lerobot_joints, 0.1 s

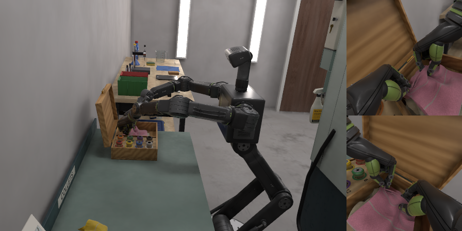R joints 87 48 -95 86 -93 40 -144, 598 -175 59, -7 36 -93, 98 18 0, 0, tips 15 38 125, 24 50 125, 6 51 127, -11 43 56, -22 42 51. L joints 100 4 -119 63 -79 30 -140, 616 -93 66, -8 -24 -97, -90 43 -3, 0, tips 15 -42 124, 25 -49 125, 5 -43 123, -10 -42 56, -22 -42 51. Torso joints 394. Base. Camera 490 1547 792, -7 -93 -35, -100 5 7
{"right_j1.pos": 86.7, "right_j2.pos": 47.8, "right_j3.pos": -95.0, "right_j4.pos": 85.7, "right_j5.pos": -93.3, "right_j6.pos": 40.3, "right_j7.pos": -144.3, "right_grip.pos": 0, "right_thumb_x.pos": 14.7, "right_thumb_y.pos": 38.2, "right_thumb_z.pos": 125.4, "right_index_x.pos": 23.6, "right_index_y.pos": 49.7, "right_index_z.pos": 124.8, "right_middle_x.pos": 6.4, "right_middle_y.pos": 50.6, "right_middle_z.pos": 127.2, "right_ring_x.pos": -10.5, "right_ring_y.pos": 43.4, "right_ring_z.pos": 55.8, "right_little_x.pos": -21.8, "right_little_y.pos": 41.6, "right_little_z.pos": 51.2, "left_j1.pos": 100.2, "left_j2.pos": 3.8, "left_j3.pos": -118.8, "left_j4.pos": 62.7, "left_j5.pos": -79.2, "left_j6.pos": 30.3, "left_j7.pos": -140.4, "left_grip.pos": 0, "left_thumb_x.pos": 15.1, "left_thumb_y.pos": -42.3, "left_thumb_z.pos": 123.5, "left_index_x.pos": 24.5, "left_index_y.pos": -48.8, "left_index_z.pos": 125.2, "left_middle_x.pos": 5.4, "left_middle_y.pos": -42.6, "left_middle_z.pos": 123.1, "left_ring_x.pos": -9.7, "left_ring_y.pos": -42.5, "left_ring_z.pos": 56.1, "left_little_x.pos": -21.8, "left_little_y.pos": -42.0, "left_little_z.pos": 50.9, "t1.pos": 393.9, "forward.pos": 0.0, "left.pos": 0.0, "turn_left.pos": 0.0}

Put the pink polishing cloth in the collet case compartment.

{"right_j1.pos": 86.6, "right_j2.pos": 47.8, "right_j3.pos": -95.1, "right_j4.pos": 85.7, "right_j5.pos": -93.9, "right_j6.pos": 39.8, "right_j7.pos": -143.4, "right_grip.pos": 0, "right_thumb_x.pos": 19.2, "right_thumb_y.pos": 74.8, "right_thumb_z.pos": 107.4, "right_index_x.pos": 19.3, "right_index_y.pos": 35.3, "right_index_z.pos": 117.7, "right_middle_x.pos": 4.1, "right_middle_y.pos": 31.1, "right_middle_z.pos": 115.3, "right_ring_x.pos": -10.8, "right_ring_y.pos": 43.7, "right_ring_z.pos": 55.4, "right_little_x.pos": -21.3, "right_little_y.pos": 41.4, "right_little_z.pos": 51.9, "left_j1.pos": 100.2, "left_j2.pos": 3.5, "left_j3.pos": -119.2, "left_j4.pos": 62.6, "left_j5.pos": -79.8, "left_j6.pos": 30.0, "left_j7.pos": -140.0, "left_grip.pos": 0, "left_thumb_x.pos": 19.2, "left_thumb_y.pos": -72.1, "left_thumb_z.pos": 107.5, "left_index_x.pos": 18.1, "left_index_y.pos": -32.1, "left_index_z.pos": 116.7, "left_middle_x.pos": 4.4, "left_middle_y.pos": -31.1, "left_middle_z.pos": 115.5, "left_ring_x.pos": -9.8, "left_ring_y.pos": -42.2, "left_ring_z.pos": 55.9, "left_little_x.pos": -21.2, "left_little_y.pos": -41.3, "left_little_z.pos": 51.6, "t1.pos": 393.9, "forward.pos": 0.0, "left.pos": 0.0, "turn_left.pos": 0.0}
